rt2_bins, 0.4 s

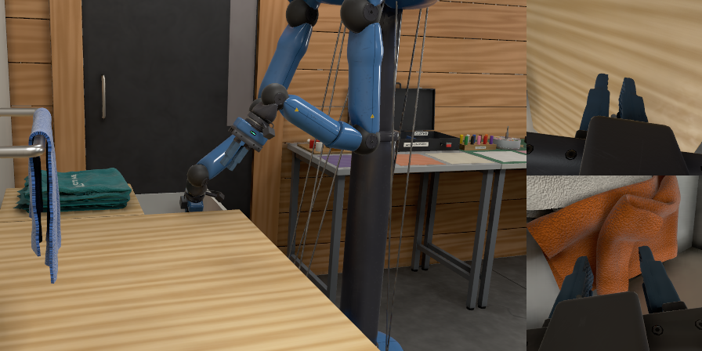R 461 -233 720, 0 -51 -86, 0 -86 51, 50. L 457 226 1029, 56 -2 -83, -83 3 -56, 14. Base. Camera 902 1785 1384, -32 -92 -23, -95 32 4

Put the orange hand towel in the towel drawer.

0 129 142 143 160 133 142 119 128 128 128 128 128 128 216 128 128 128
